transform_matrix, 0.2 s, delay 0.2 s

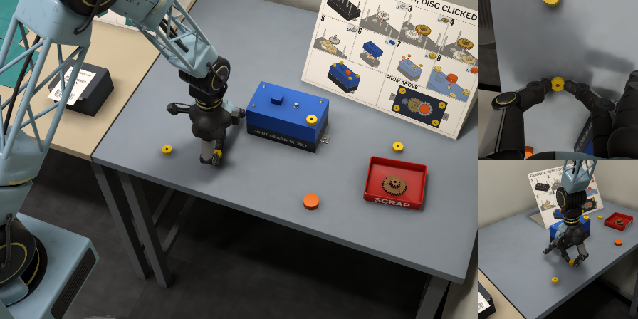R 575 -180 23, 0 0 -100, 99 14 0, 19, tips 0 -23 175, 30 119 162, 0 19 178, -30 119 161. Base. Camera -259 -683 1291, 52 28 -80, 39 -92 -6
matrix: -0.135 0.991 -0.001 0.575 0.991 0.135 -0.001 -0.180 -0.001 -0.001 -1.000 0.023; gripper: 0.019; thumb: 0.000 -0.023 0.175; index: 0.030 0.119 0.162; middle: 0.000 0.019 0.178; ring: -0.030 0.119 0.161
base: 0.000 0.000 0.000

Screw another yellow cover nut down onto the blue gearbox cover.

matrix: -0.135 0.991 0.000 0.575 0.991 0.135 -0.001 -0.180 -0.001 0.000 -1.000 0.028; gripper: 0.005; thumb: 0.000 -0.014 0.172; index: 0.030 0.123 0.158; middle: 0.000 0.005 0.173; ring: -0.030 0.126 0.156
